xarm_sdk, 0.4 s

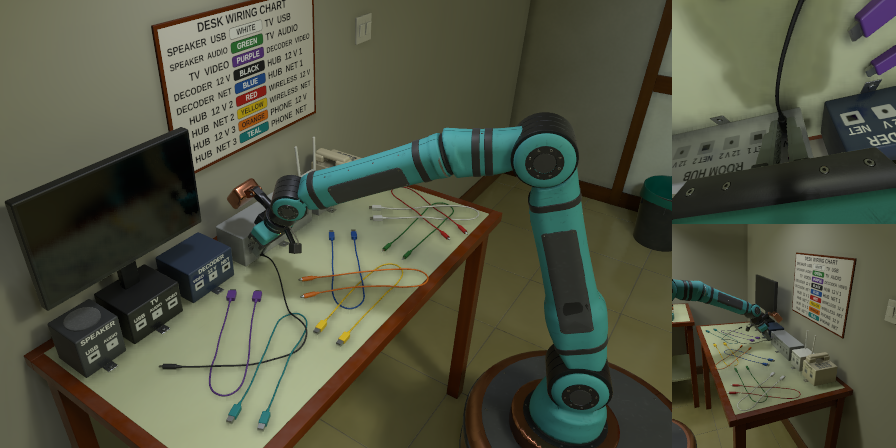R 807 -313 53, 39 -35 -86, 67 75 0, 10. Base. Camera 723 928 915, -8 -84 -54, -100 9 0
arm.set_servo_cartesian([807.1, -312.7, 52.6, -179.9, 31.2, 138.3])
arm.set_gripper_position(79)
base.move(0.0, 0.0, 0.0)

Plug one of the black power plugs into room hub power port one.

arm.set_servo_cartesian([815.3, -318.9, 52.0, -180.1, 31.9, 138.4])
arm.set_gripper_position(1)
base.move(-0.1, 0.1, 0.0)
